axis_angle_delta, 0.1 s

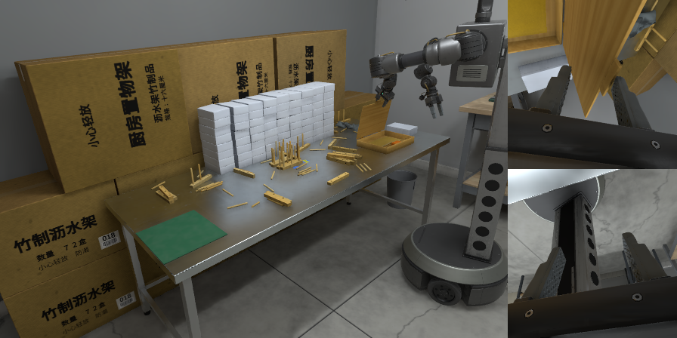R 220 -287 943, -38 13 -92, -34 -94 0, 68. L 532 -161 1031, 36 -55 -76, 78 -27 56, 49. Base. Camera -90 2067 1549, 55 -74 -39, -82 -57 -7

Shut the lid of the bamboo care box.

right position: 0.0 0.0 0.0
left position: -4.9 1.6 -2.2; rotation: 0.49 -0.75 0.44 2.3
base: 0.0 0.0 0.0
